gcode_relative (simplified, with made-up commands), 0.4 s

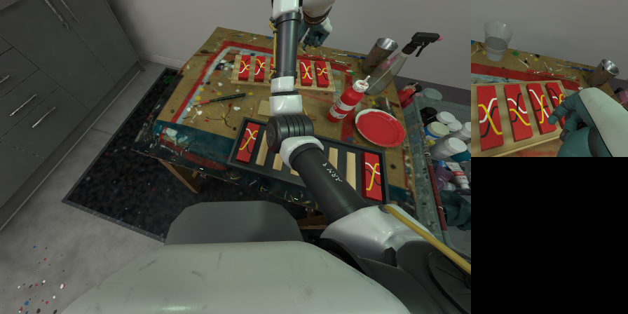R 665 -235 189, 14 13 -98, 65 -76 0, 36, tips 15 12 124, 15 82 125, 6 44 74, -10 40 66, -22 40 59. Base. Head -2 58. Camera 109 -3 515, 43 -1 -90, -3 -100 0

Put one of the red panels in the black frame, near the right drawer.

G91 G1 X-0.3 Y0.1 Z-11.0 A0.0 B-0.6 C0.0 S36.2
